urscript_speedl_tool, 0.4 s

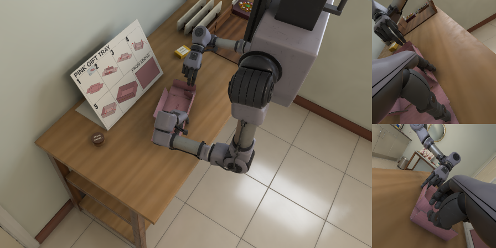R 120 1230 1080, -12 91 -41, -25 -42 -87, 14, tips 16 39 121, 22 67 125, 5 67 126, -11 40 67, -27 38 59. L 72 1277 839, 7 100 -1, -41 2 -91, 92, tips 15 8 124, 25 -98 127, 5 -100 124, -11 -41 64, -27 -38 58. Base. Camera 1292, 6 82 56, 100 -7 0

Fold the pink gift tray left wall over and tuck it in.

speedl(in_tool([0.000, -0.092, 0.017, 0.00, 0.00, 0.00]), a=5) # right
rq_move(186) # right
set_thumb([-0.003, -0.025, 0.006]) # right
set_index([0.000, 0.000, 0.000]) # right
set_middle([0.000, 0.000, 0.000]) # right
set_ring([0.000, 0.000, 0.000]) # right
set_little([0.000, 0.000, 0.000]) # right
speedl(in_tool([0.000, 0.000, 0.000, 0.00, 0.00, 0.00]), a=5) # left
rq_move(18) # left
set_thumb([0.000, 0.000, 0.000]) # left
set_index([0.000, 0.000, 0.000]) # left
set_middle([0.000, 0.000, 0.000]) # left
set_ring([0.000, 0.000, 0.000]) # left
set_little([0.000, 0.000, 0.000]) # left
set_base([0.000, 0.000, 0.000])
